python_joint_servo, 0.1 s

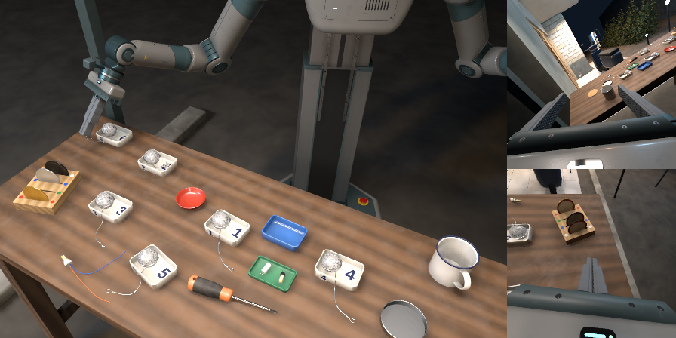R joints -22 22 61 111 -147 75 -2, 282 -769 80, 47 -44 -77, -67 -74 1, 1. L joints -24 25 50 128 -78 68 -69, 414 418 285, 80 -57 -19, -59 -73 -34, 128. Torso joints 812. Base. Camera 1244 -219 817, -75 -4 -67, -6 100 0
right.servo_j([-0.377, 0.383, 1.062, 1.935, -2.561, 1.312, -0.026])
right.gripper.move(0.001)
left.servo_j([-0.425, 0.437, 0.874, 2.238, -1.362, 1.183, -1.198])
left.gripper.move(0.128)
torso.move(0.812)
base.move(0.000, 0.000, 0.000)

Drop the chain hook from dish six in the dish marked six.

right.servo_j([-0.471, 0.384, 1.148, 2.060, -2.412, 1.405, -0.076])
right.gripper.move(0.004)
left.servo_j([-0.425, 0.437, 0.875, 2.239, -1.361, 1.183, -1.197])
